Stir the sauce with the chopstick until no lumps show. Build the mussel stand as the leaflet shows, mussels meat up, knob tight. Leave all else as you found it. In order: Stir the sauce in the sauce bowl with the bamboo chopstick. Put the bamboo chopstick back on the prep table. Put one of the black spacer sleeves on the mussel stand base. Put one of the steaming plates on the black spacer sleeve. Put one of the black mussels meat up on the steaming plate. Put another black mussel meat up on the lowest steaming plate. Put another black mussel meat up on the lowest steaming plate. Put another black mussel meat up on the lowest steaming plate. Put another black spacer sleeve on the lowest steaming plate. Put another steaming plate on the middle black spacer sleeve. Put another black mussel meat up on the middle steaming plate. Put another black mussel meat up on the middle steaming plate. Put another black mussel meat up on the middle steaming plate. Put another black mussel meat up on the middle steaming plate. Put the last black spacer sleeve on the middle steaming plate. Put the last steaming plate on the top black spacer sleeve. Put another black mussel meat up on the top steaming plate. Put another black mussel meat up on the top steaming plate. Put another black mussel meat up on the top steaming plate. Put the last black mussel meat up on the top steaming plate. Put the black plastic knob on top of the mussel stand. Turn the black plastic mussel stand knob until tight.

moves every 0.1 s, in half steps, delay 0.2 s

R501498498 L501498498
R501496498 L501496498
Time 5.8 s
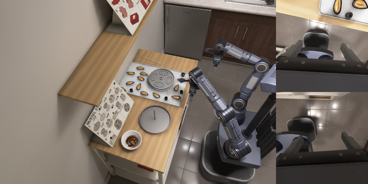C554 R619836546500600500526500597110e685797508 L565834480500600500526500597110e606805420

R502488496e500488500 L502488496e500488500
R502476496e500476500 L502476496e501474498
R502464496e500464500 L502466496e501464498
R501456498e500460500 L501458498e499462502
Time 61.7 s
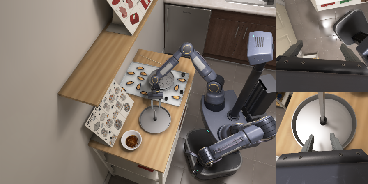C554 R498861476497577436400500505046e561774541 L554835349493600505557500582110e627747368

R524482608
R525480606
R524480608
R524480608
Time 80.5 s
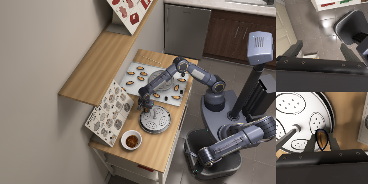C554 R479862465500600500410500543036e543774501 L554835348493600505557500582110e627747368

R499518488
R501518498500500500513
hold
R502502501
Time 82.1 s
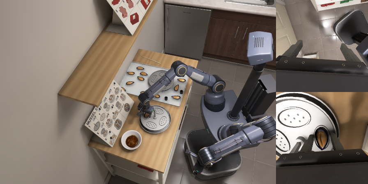C554 R478867458500600500410500544049e541777496 L554835348493600505557500582110e627747368

R504476506500502500500
R513470529500510500500
R521474555500518500500
R534480580499526502500
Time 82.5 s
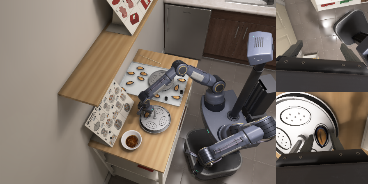C554 R479863461500600500412500547049e543775498 L554835348493600505557500582110e627747368

R544488591500532500500
R554490594500534500500
R558494589500534500500
R563496585500534500500
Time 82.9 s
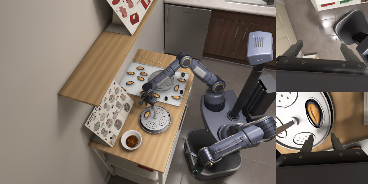C554 R487860477500600500422500563049e549768506 L554835348493600505557500582110e627747368

R571498582501534498500
R575500578501534498500
R578502573500532500500
R579502571500532500500
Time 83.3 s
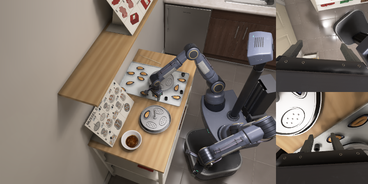C554 R503859497500600500444500583049e565757517 L554835349493600505557500582110e627747368

R581502570500532500500
R583504571500534500500
R582504573501534498500
R580504569501532498500
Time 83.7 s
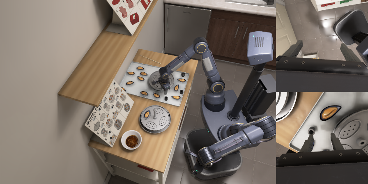C554 R518860511499600500463500593049e576753521 L554835349493600505557500582110e627747368

R581504570500532500500
R581502570500532500500
R580502569501534498500
R575506564501534498500
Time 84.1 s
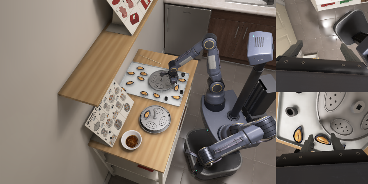C554 R538861528499600500490500600049e595748525 L554835349493600505557500582110e627747368

R570508562500534500497
R563508554500530500497
R554510545500524500500
R538514530501514498497
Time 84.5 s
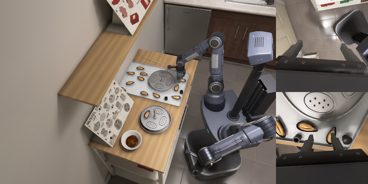C554 R551863540500600500513500599049e602747525 L554835349493600505557500582110e627747368

R523514521501508498500
R511508510
hold
hold
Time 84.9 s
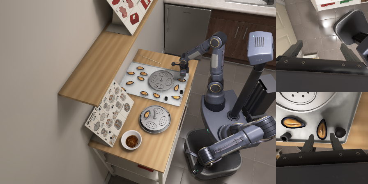C554 R558866546500600500523500597046e604747524 L554835349493600505557500582110e627747368

hold
hold
R500500500
hold
